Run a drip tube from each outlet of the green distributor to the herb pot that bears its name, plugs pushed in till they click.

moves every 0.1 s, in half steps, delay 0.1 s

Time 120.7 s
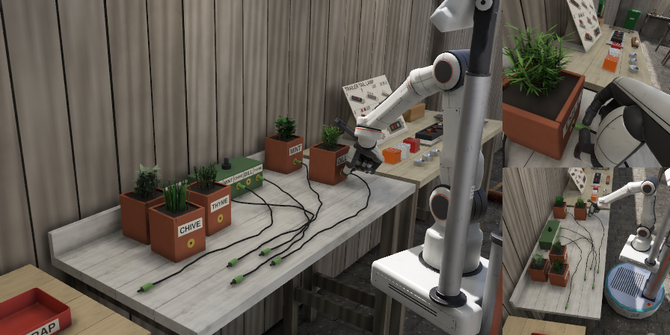C519 R592674730466590526562501579000t524552655i528579657m509564590r486561580l469559573e636559608

R481498511502496499500t507526485i503475483
Rt508527484i504474482
Rt509527484
Rt508525486i505476484
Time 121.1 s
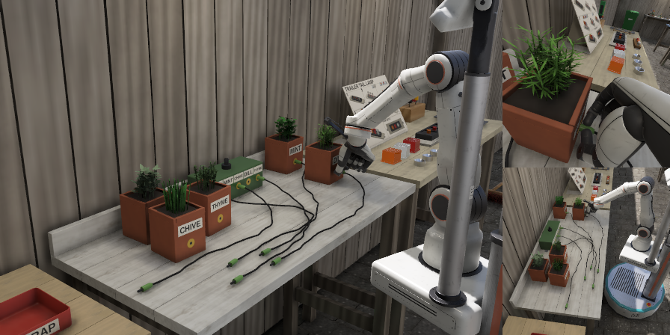C519 R587674733467591526562500579000t522552654i526579658m509564589r486562580l469560572e633560612

Rt508527484i505474482
Rt507521489i504480487
R500498500t502507497i501493496
R502498499t500499500i500501500
Rt500498500
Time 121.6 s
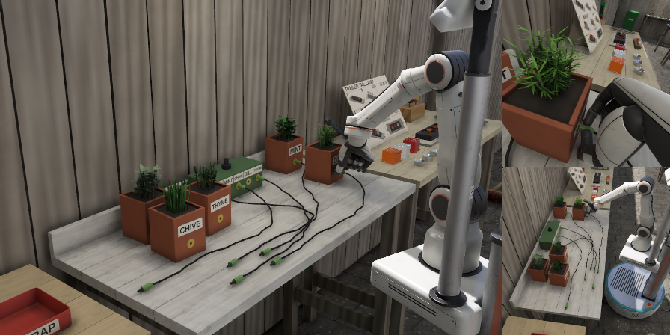C519 R587674733466590526562500579000t522552654i526579658m509564589r486562580l469560572e633560612

Rt500498500i500502500
R505500497501500502500t500497500i500502500
R510502494502498503500t501494500i500507500m500499503r500499502l500499502
R513502495502496503500t502492500i499510499m500499508r500500505l500500504
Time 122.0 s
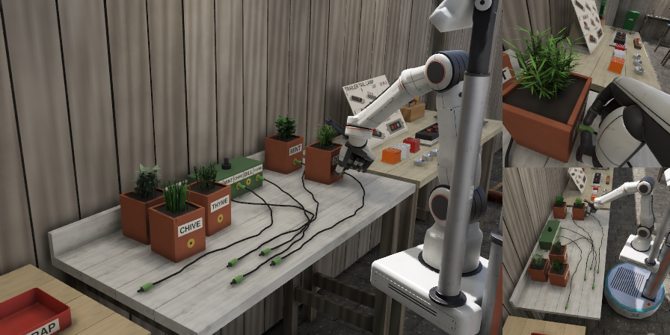C519 R587674733466590527561500579003t522549654i526582658m509564589r486562580l469560572e633560612

R511502496502496503500t502496500i499507499m500498510r500499506l500498505
Rm499499510r500495506l501497508
Rm499500507r500496506
Rm500500505r500498506l501498504
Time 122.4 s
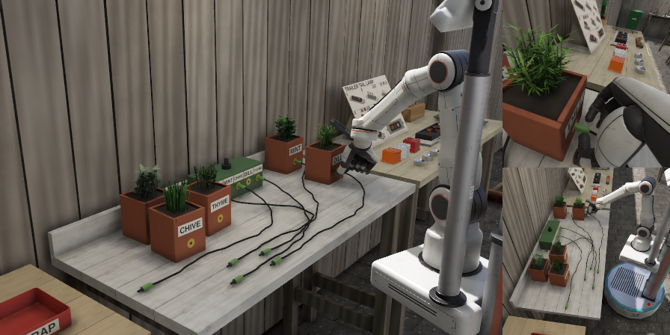C519 R589674732463589527560501580011t524543654i525590657m509561601r486558588l469556580e634559611

R502498499r500501504l501500502
Rt501503501i500497500r500500503l501500502
Rt500505500i500495500r500500502
Rt500504500i500495500
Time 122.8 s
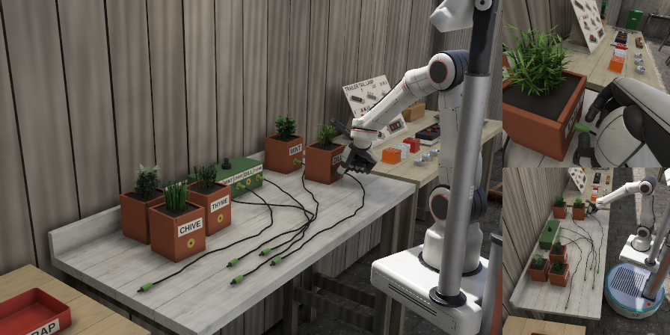C519 R589674732463589527560501580009t524545655i525589657m509561605r486557593l470556584e635559610

Rt500503500i500495500
Rt500498500i500495500
Ri501495500
Ri501494500
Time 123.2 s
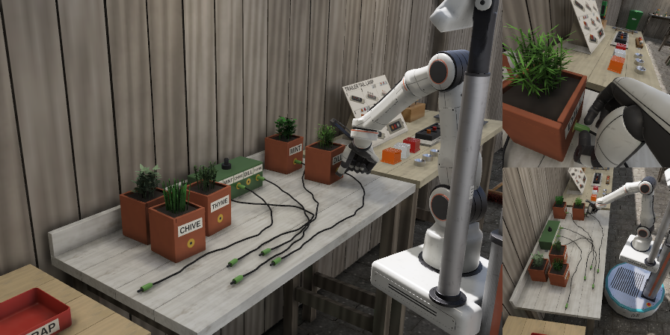C519 R589674732463589527560500580004t524547655i525583657m509561605r486557594l470556584e635559610

Ri501494500
Ri500494500
Rt500505499i500497498
Rt502513495i502491493m500501497r500500497l500500497
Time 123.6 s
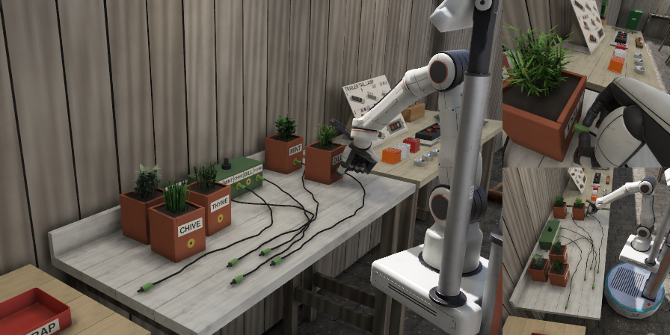C519 R589674732463589527560501580002t524545655i526577658m509561605r486557594l470556584e635559610

Rt503522490i504482487m500500495r500500496l501500496
Rt504527486i506477483r500500496l501501496
Rt503525487i505477484m500500495r500500496l501501496
Rt504527486i506475483m500500496r500500496
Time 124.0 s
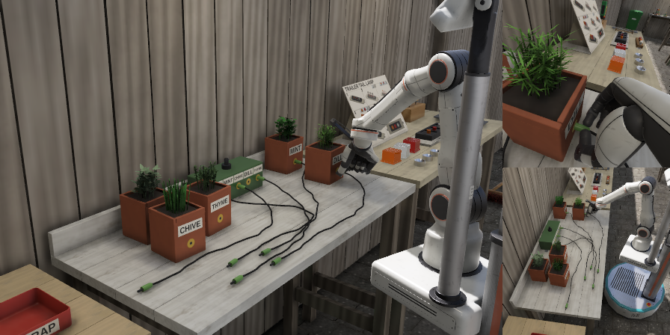C519 R589674732463589527560501580000t524549654i526576656m509562599r486557588l470556579e634559610

Rm500500496r500501496l501501497
Rm500500496r500501496l500501497
Rm500500496r500501496l500501497
Rm500500496r499501496l500501497
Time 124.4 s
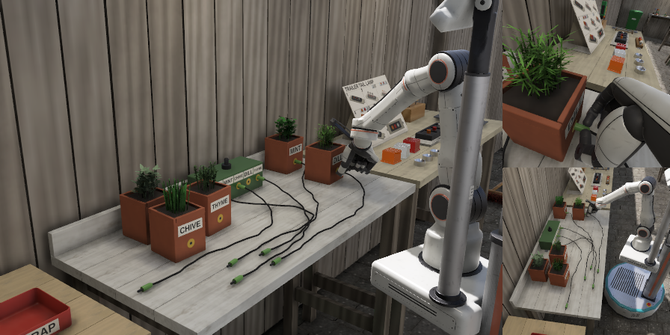C519 R589674732463589527560501580000t524550654i526577657m510562594r486558584l470558576e635559610

Rm500501496l500501497
Rr499502498l500501498
Rm500502498
hold
R497496502r500502499
